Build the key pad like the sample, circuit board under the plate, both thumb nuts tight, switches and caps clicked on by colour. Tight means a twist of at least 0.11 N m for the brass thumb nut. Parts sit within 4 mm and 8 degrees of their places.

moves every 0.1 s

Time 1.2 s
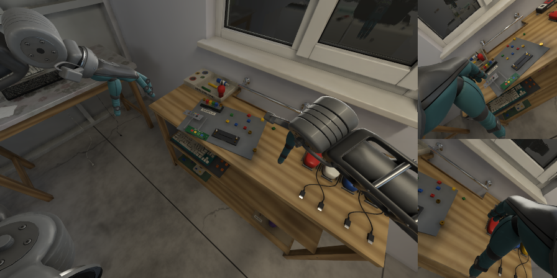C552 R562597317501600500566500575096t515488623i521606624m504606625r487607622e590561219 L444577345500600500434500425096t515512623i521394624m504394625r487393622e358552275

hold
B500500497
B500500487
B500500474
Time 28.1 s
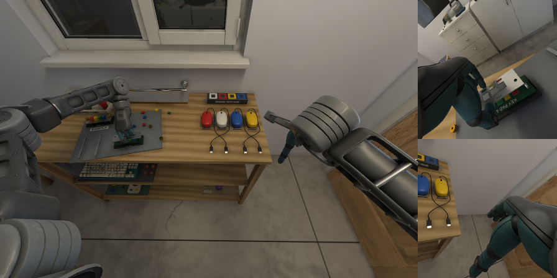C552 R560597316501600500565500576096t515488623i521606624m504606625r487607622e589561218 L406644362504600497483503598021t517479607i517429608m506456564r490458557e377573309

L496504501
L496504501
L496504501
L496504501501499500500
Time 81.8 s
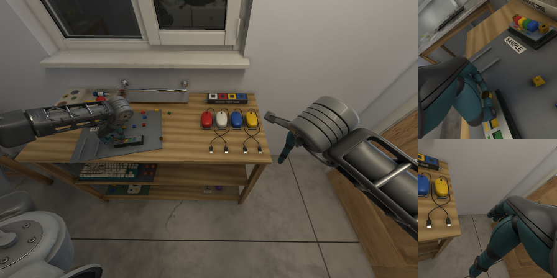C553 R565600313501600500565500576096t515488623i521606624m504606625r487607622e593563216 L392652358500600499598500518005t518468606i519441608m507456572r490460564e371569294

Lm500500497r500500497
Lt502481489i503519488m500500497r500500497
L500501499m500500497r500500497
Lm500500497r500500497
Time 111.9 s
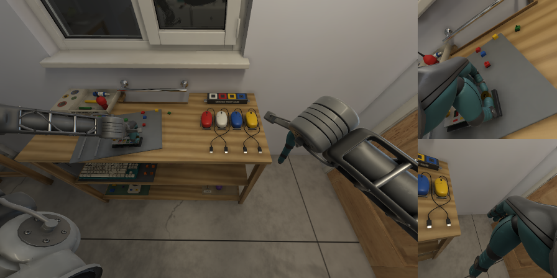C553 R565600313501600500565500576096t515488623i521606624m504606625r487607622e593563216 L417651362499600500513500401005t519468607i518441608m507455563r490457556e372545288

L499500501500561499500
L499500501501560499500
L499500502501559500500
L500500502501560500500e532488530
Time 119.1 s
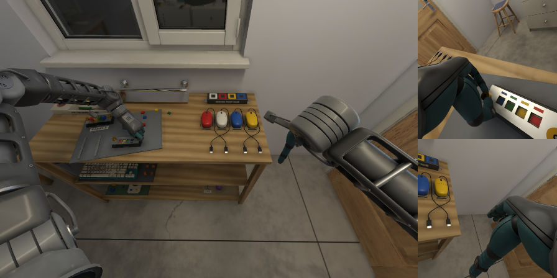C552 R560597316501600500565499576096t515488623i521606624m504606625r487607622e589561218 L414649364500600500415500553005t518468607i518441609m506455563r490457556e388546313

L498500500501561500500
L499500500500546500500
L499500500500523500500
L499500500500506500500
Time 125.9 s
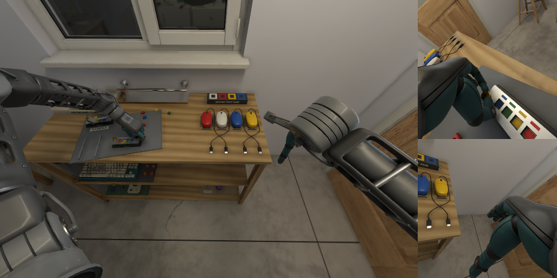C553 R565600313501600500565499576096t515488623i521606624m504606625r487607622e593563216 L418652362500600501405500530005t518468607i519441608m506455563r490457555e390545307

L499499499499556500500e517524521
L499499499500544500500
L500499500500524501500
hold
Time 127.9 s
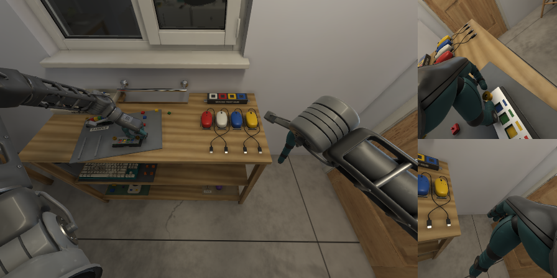C553 R565599313501600500565500576096t515488623i521606624m504606625r487607622e593563216 L418651362500600500400499499017t517476608i518433608m506456566r490458558e389540303

L498501501501440500500i499500500m500500506r500501506
L498500501501440500500t500498499m500500504r500501505
L498500501501441501500m500500503r500501504
L498500500500441501500m500500502
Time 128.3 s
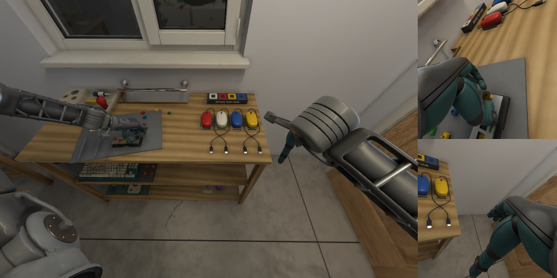C553 R565599313501600500565500576096t515488623i521606624m504606625r487607622e593563216 L418651363500600500426500432015t518474607i517433608m506457573r490459564e383534293

L499501498499441501500e468521476
L499500498500440500500e476527488
L499500501501440501500
L500499502501440501500
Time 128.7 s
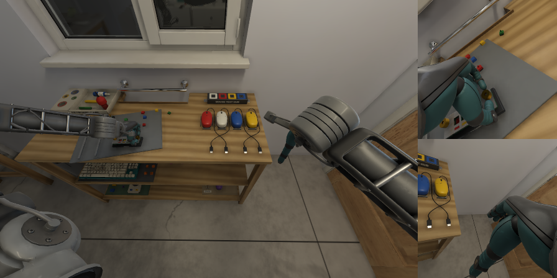C553 R565599313501600500565500576096t515488623i521606624m504606625r487607622e593563216 L417651362500600500510500401014t517474607i517433608m506457574r490460566e373543287

L500499501500441501500
L500499500500440501500
L499500500500440501500
L500500500500440501500
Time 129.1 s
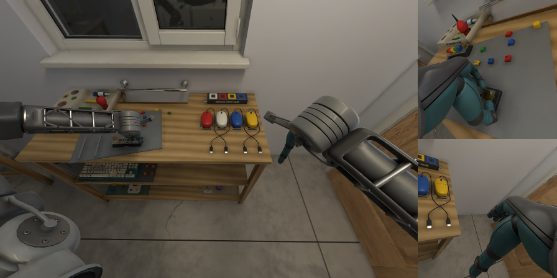C553 R565599313501600500565499576096t515488623i521606624m504606625r487607622e593563216 L417651361501600500580499440014t517474607i517433608m506457574r490460566e374558296

L500500501500444502500
L501500501500463502500
L500501501500484501500
hold
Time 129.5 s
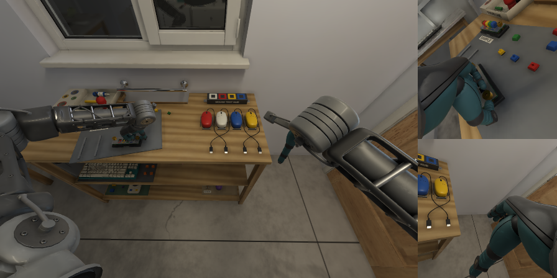C553 R565599313501600500565499576096t515488623i521606624m504606625r487607622e593563216 L417651361500600500599500488014t517474607i517433608m506457574r490460566e378571303

L499501501
hold
hold
hold
L499501500
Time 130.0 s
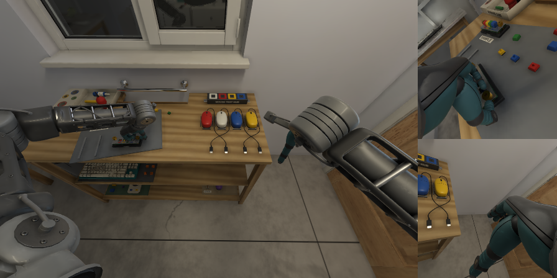C553 R565599313501600500565500576096t515488623i521606624m504606625r487607622e593563216 L417651361500600500599500489014t517474607i517433608m506457574r490460566e378572303

hold
hold
hold
Lt500495500i500505500
hold
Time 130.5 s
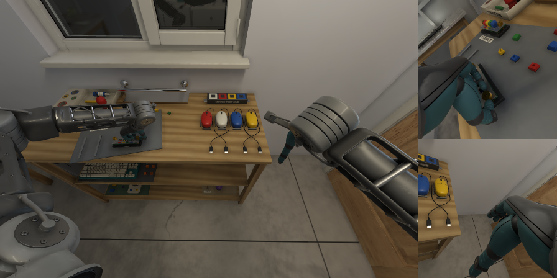C553 R565599313501600500565500576096t515488623i521606624m504606625r487607622e593563216 L417652361500600500599500489011t517471607i517435608m506457574r490460566e378572303

Li501505500
Lt500502500i501505500
L500500500t500503499i501505500
Li501505500
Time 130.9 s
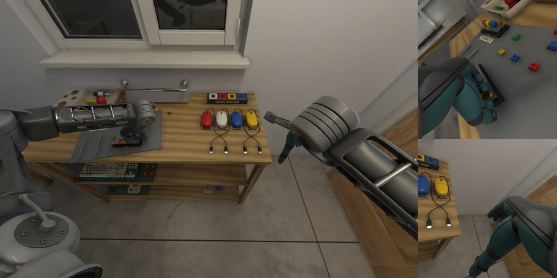C553 R565599313501600500565500576096t515488623i521606624m504606625r487607622e593563216 L417652361500600500599500489009t517472607i518440608m506457574r490460566e378572303

Li500505500
Lt500497499i500502498
Lt501491497i501507495m500500498r500500498
Lt502484494i503513491m500500497r500500497
Lt502482491i504517488m500500497r500500497
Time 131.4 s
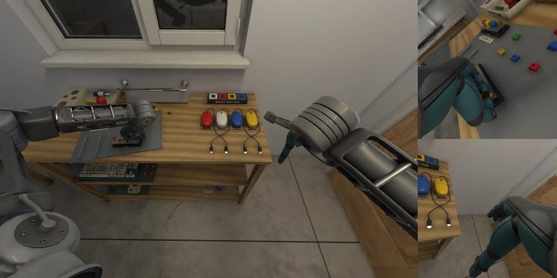C553 R565599313501600500565500576096t515488623i521606624m504606625r487607622e593563216 L417652361500600500599500489006t518470606i518442608m506457573r490460565e378572303

Lm500500497r500500497
Lt502481490i505521486m500500497r500500497
Lm500500497r500500497
Lm500500497r500499497
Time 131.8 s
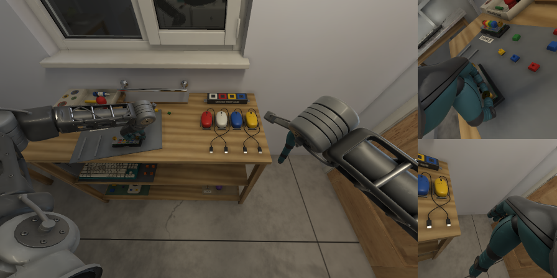C553 R565599313501600500565500576096t515488623i521606624m504606625r487607622e593563216 L417651361500600500599500489005t518468607i518441609m507456568r490460560e378571303

L500501500
Lm500500497r500499498
hold
hold
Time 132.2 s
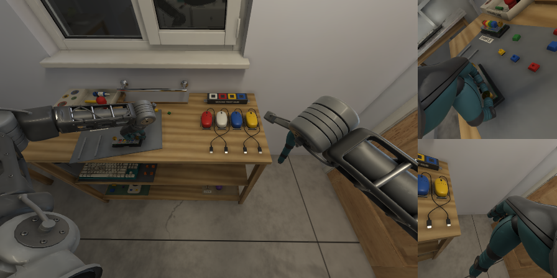C553 R565599313501600500565500576096t515488623i521606624m504606625r487607622e593563216 L417651361500600500599500489004t518468607i518441609m507456565r490458557e378572303

L500501500500501500500t502482489m500499498r500499499
hold
hold
L500501500500502500500
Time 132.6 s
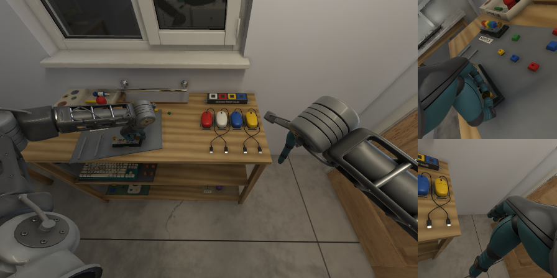C553 R565599313501600500565500576096t515488623i521606624m504606625r487607622e593563216 L417651361500600500599500488005t518468607i518441609m507455563r490457556e378571303

L499501500500512500500
L499502500500522500500
L499502501500528500500
L499502501500530500500
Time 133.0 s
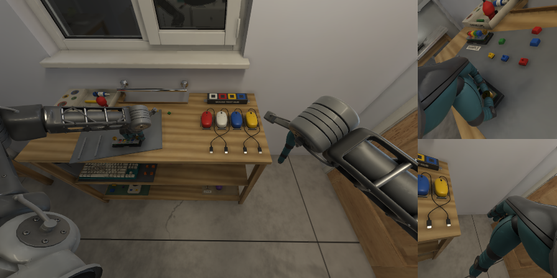C553 R565599313501600500565500576096t515488623i521606624m504606625r487607622e593563216 L417651361500600501592500460005t518468607i518441609m507455563r490457556e376566300

L499502501500531500500
L499502501499531500500
L499502501499530500500
L499501501500529500500
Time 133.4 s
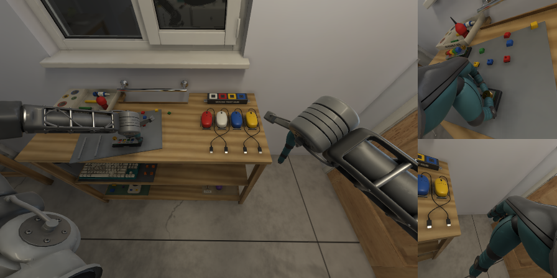C553 R565599313501600500565500576096t515488623i521606624m504606625r487607622e593563216 L417651361500600500568500426005t519468607i518441609m507455563r490457556e374555295

L499501501500523500500
L499502500500516499500
L500502500500511499500
L500501500500510500500
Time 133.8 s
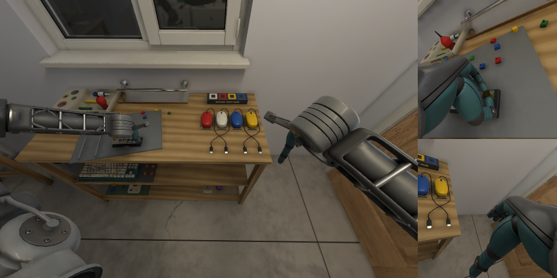C553 R565599313501600500565500576096t515488623i521606624m504606625r487607622e593563216 L416651361500600500552500414005t519468607i518441609m507455563r490457556e373549292

L500502500500510500500
L500500500500497500500
hold
hold
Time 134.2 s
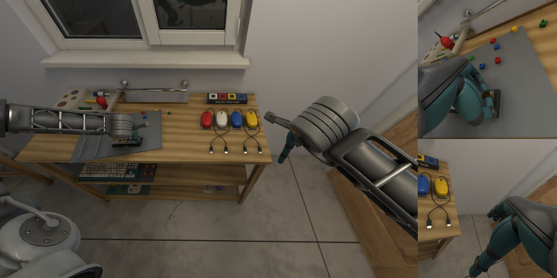C553 R565599313501600500565499576096t515488623i521606624m504606625r487607622e593563216 L416651361500600500551500414005t518468607i518441609m507455563r490457556e373549292

hold
Lt500482489r500499499
L500501500500504500500
L500502501500514500500
L500502501500523500500
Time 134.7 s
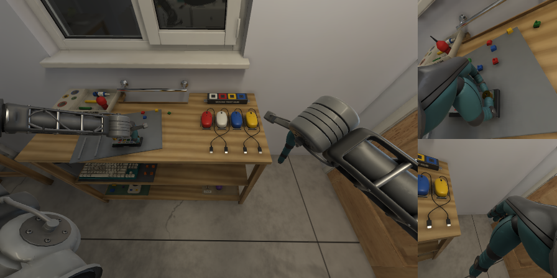C553 R565599313501600500565500576096t515488623i521606624m504606625r487607622e593563216 L416651362500600500541500409005t519468607i518441609m507455563r490457555e373548291

L500502501500528499500
L500500500500499500500
hold
hold
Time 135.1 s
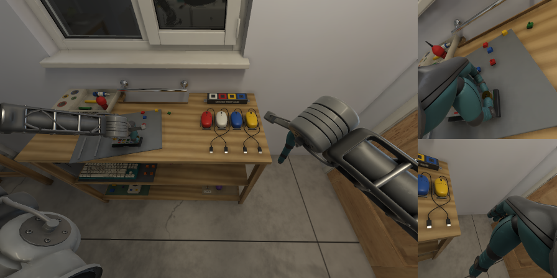C553 R565599313501600500565500576096t515488623i521606624m504606625r487607622e593563216 L416651362500600500538500407005t517468607i518441609m507455563r490457555e373547290

hold
hold
hold
L500501500500507500500
L501502501500517500500
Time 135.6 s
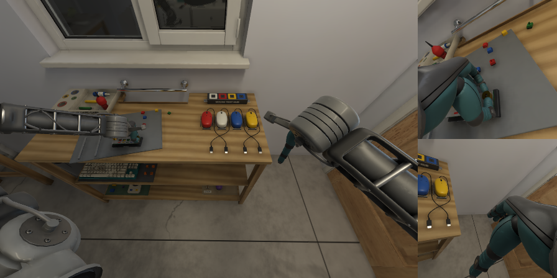C553 R565599313501600500565500576096t515488623i521606624m504606625r487607622e593563216 L416651362500600500535500406005t517468607i518441609m507455563r490457555e373546290

L501502501500525500500
L501502501500527500500
L501502501500527500500
L501502501500527499500
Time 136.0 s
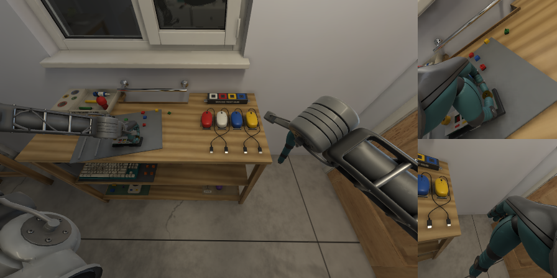C553 R565600313501600500565500576096t515488623i521606624m504606625r487607622e593563216 L416651362499600500502500400005t519468607i518441609m507455563r490457555e374542287

L502502501500523499500
L502502501500516500500
L502502500500511500500
L502501501500510500500
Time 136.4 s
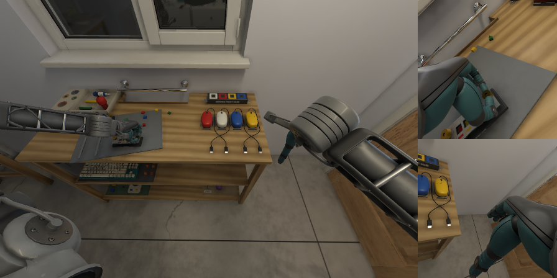C553 R565599313501600500565500576096t515488623i521606624m504606625r487607622e593563216 L416651362500600500479500402005t521468606i518441609m507455563r490457555e375539287

L502501501500510500500
L502501501500510500500
L501500500500498500500t496482489
hold
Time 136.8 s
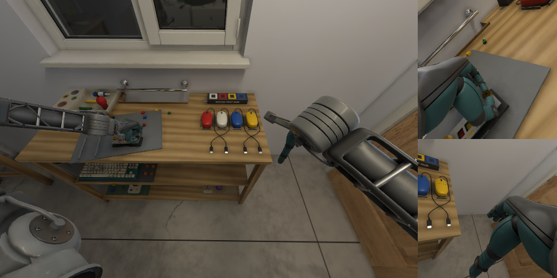C553 R565599313501600500565499576096t515488623i521606624m504606625r487607622e593563216 L417651362499600499471499404005t521468607i518441609m507455563r490457555e377537288

hold
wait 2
L500500500t498488494i503515491
L500499500t499497498i501504498
Lt500502500i500499500
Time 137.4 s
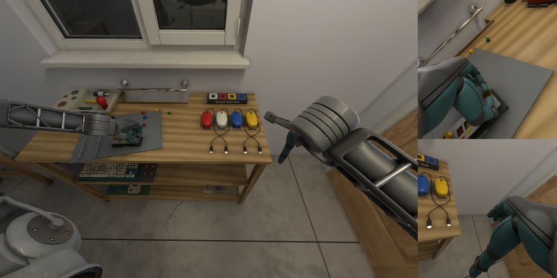C553 R565599313501600500565500576096t515488623i521606624m504606625r487607622e593563216 L416651362500600500475499403005t521468607i519441610m507455563r490457555e376538287

Lt500504501i499497500
Lt499506500i499492499m500500501r500501501
Lt497508500i498489498m500501505r500502505
Lt497504499i499493498m500502507r500503506
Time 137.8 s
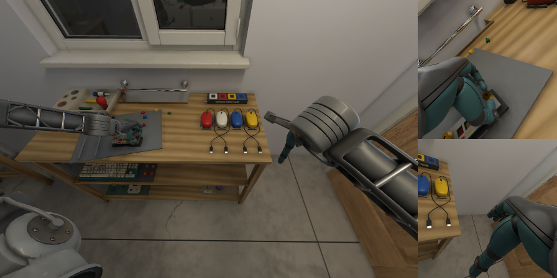C553 R565599313501600500565500576096t515488623i521606624m504606625r487607622e593563216 L417651362500600500474500403016t520475607i517433609m507456565r490458557e376538287

Lt498500499i500498499m500501507r500502506
Li500501500m500500506r500501505
Lr500500504
Li500501500
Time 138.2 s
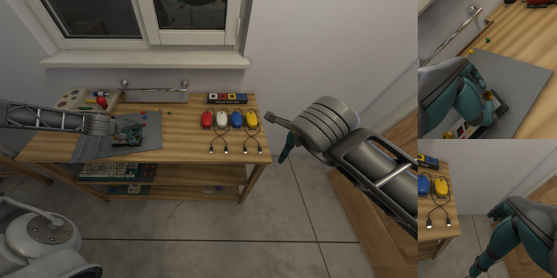C553 R565599313501600500565500576096t515488623i521606624m504606625r487607622e593563216 L417651362500600500474500403016t518475606i517431608m507457573r490460565e376538287

hold
Lm500500501
L500495501t499499500i500502500
L500486502500499500500t500496499i501504498m500500499r500500499
L499481510500494500500t500499500i500501500m500499500r500500501
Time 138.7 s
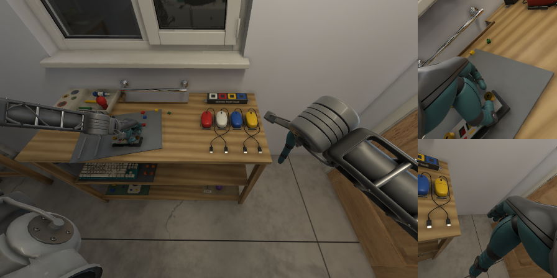C553 R565599313501600500565500576096t515488623i521606624m504606625r487607622e593563216 L416649362499600500475500403014t517473606i517433607m507457574r490460565e377535287

L499483523500487500500r500500501
L499490536500482500500m500500501
L499496543500480500500
L499502543500480500500e509518525
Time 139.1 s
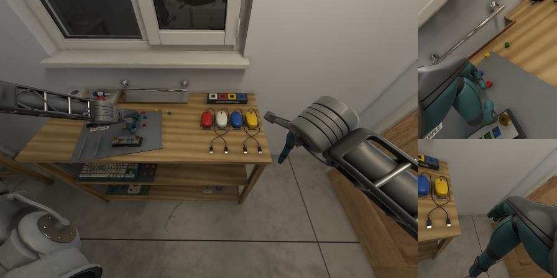C553 R565599313501600500565499576096t515488623i521606624m504606625r487607622e593563216 L416644375500600500496500400014t517473606i517433608m507456574r490460566e382534293

L499507540501481500500
L499512529501483500500
L499516515501487500500
L499514504500492500500
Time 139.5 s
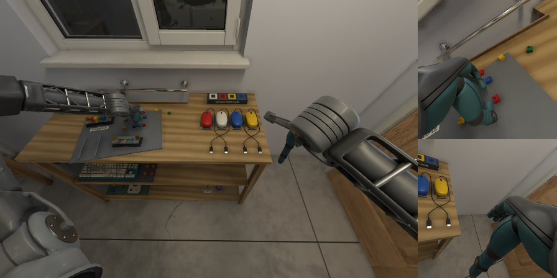C553 R565599313501600500565499576096t515488623i521606624m504606625r487607622e593563216 L416648386500600500519500402014t517473606i517433608m507457574r490460566e382545300

hold
hold
hold
hold
hold
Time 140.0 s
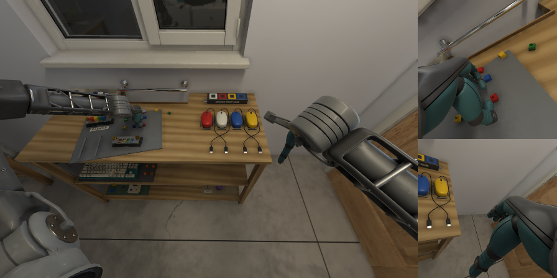C553 R565599313501600500565500576096t515488623i521606624m504606625r487607622e593563216 L416650387500600500522500402014t517473606i517433608m507457574r490460566e382547301

hold
L502504502
L503508503500499500500
L503512503
L502512502
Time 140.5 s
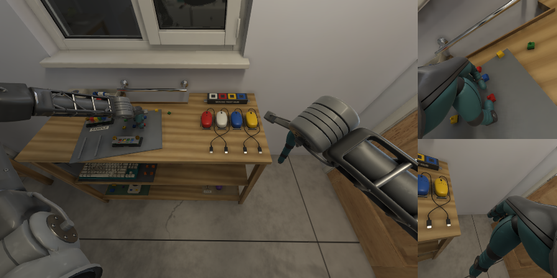C553 R565599313501600500565500576096t515488623i521606624m504606625r487607622e593563216 L417653388500600500523500403014t517473606i517433608m507457574r490460566e382551302

L501511501
L501508500
L500504500
hold
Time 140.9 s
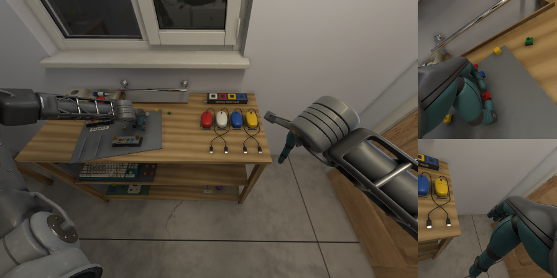C553 R565599313501600500565500576096t515488623i521606624m504606625r487607622e593563216 L417656388500600500523500403014t517473606i517433608m507457574r490460566e381554303

L500500501
hold
hold
Lt500495500i500505500
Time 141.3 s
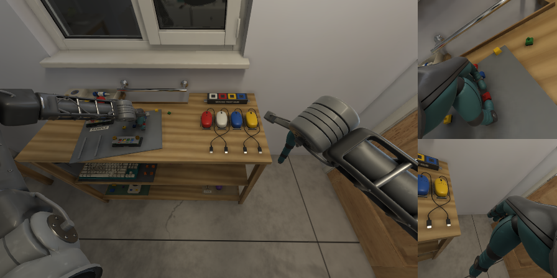C553 R565599313501600500565500576096t515488623i521606624m504606625r487607622e593563216 L417656388500600500523500403014t517473606i517433608m507457574r490460566e381554303

hold
Li501505500
Lt500498500i501505500
Li501505500
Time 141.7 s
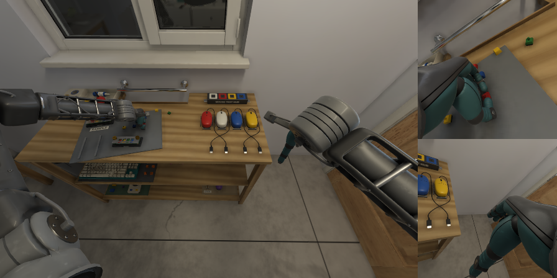C553 R565599313501600500565500576096t515488623i521606624m504606625r487607622e593563216 L417656388500600500523500403006t517468606i518439608m507457574r490460566e381554303

Lt500498500i500505500
Lt500497500i500505500
Lt500500499i500502499
Lt501497498i501504497m500500498r500500498
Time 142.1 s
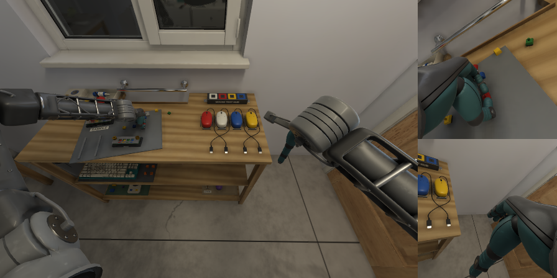C553 R565599313501600500565499576096t515488623i521606624m504606625r487607622e593563216 L417656388500600500523500403004t517468607i518442609m507457574r490460566e381554303

Lt501496497m500500497r500500497
Lt500495498i501506497m500500497r500500497
Lm500500497r500500497
Lm500500497r500500497
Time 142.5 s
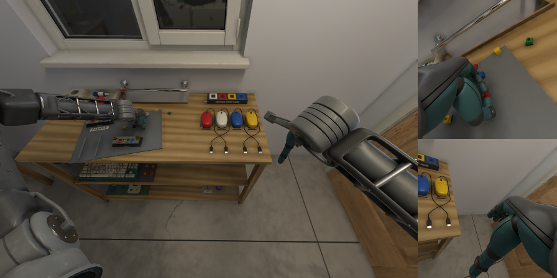C553 R565599313501600500565500576096t515488623i521606624m504606625r487607622e593563216 L417656388500600500523500403004t518468607i518441609m507457571r490460563e381554303

Lm500500497r500500497
hold
L500499500m500500497r500499497
L500493500
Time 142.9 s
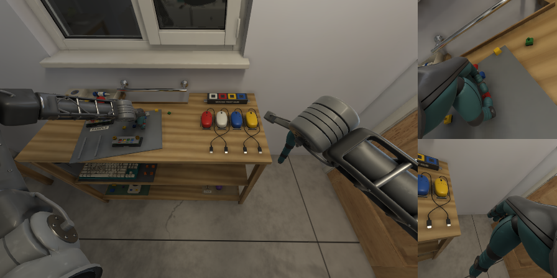C553 R565599313501600500565500576096t515488623i521606624m504606625r487607622e593563216 L417656388500600500523500403004t518468607i518442609m507456567r490459559e381554303

L499484499m500500497r500499497
L495474494501503501500e506468492
L490471486500505500500m500499498r500499499
L481479474500507500500
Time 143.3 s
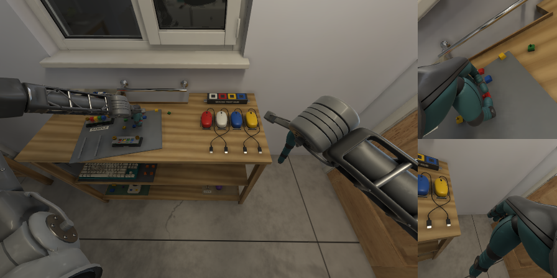C552 R560597316501600500565500576096t515488623i521606624m504606625r487607622e589561218 L411645389500600501519501402004t518468607i518442609m507456564r490458556e378541303

L475490464500508500500
L471499459500508500500
L471500459499508500500
L473501461499507500500
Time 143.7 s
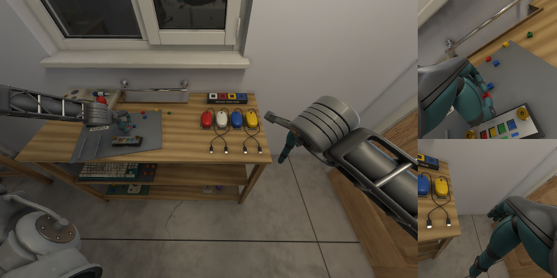C552 R560597316501600500565500576096t515488623i521606624m504606625r487607622e589561218 L400643374500600501508501400004t518468607i518442609m507455563r490458556e375530291

L476502466499507500500
L483507476500505500500
L490509487500504500500
L497508494
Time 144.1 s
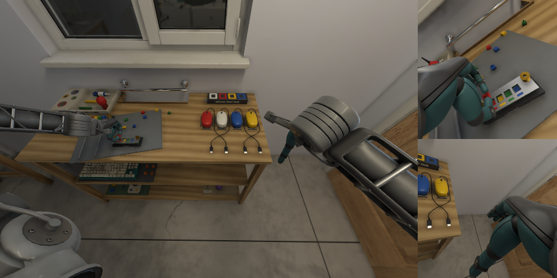C552 R560597316501600500565500576096t515488623i521606624m504606625r487607622e589561218 L393645363500600501501501400004t518468607i518442609m507455563r490458556e370530283

hold
hold
hold
hold
L500501501499501500500
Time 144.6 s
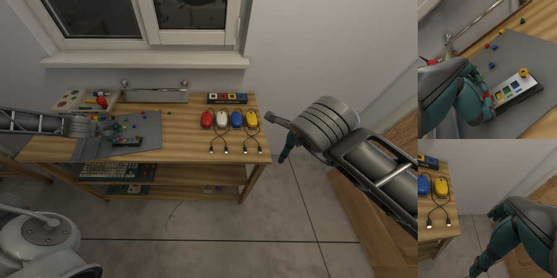C552 R560597316501600500565500576096t515488623i521606624m504606625r487607622e589561218 L392646363500600500500500400004t518468607i518442609m507455563r490458556e370531283

L500502501
L500503501498501499500
L500503501498501499500
L500504501
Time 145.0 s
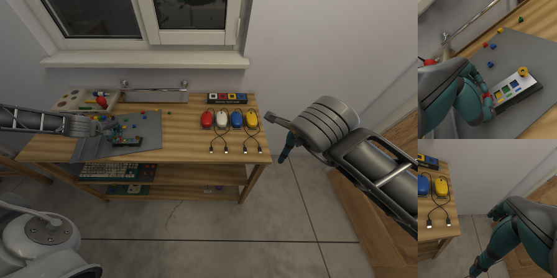C552 R560597316501600500565500576096t515488623i521606624m504606625r487607622e589561218 L392647363500600498499498400004t518468607i518442609m507455563r490458556e371530285

L501504501
L500504500
L500504500
L500504500
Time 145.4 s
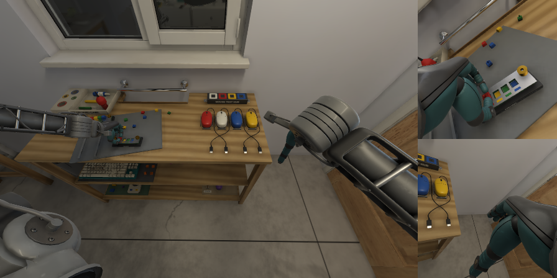C552 R560597316501600500565500576096t515488623i521606624m504606625r487607622e589561218 L393648363501600498498498400004t518468607i518442609m507455563r490458556e371531285

L500504500
hold
L500501500
L500500500
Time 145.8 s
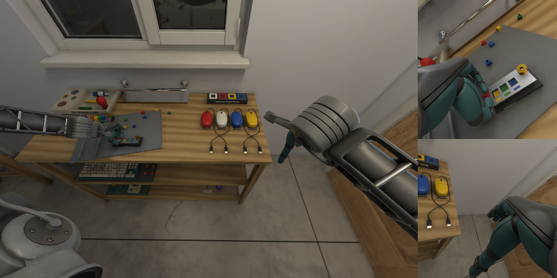C552 R560597316501600500565500576096t515488623i521606624m504606625r487607622e589561218 L393649363501600498498498400004t518468607i518442608m507455563r490458556e370532285

hold
hold
hold
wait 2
L500503499t499494496i501507496
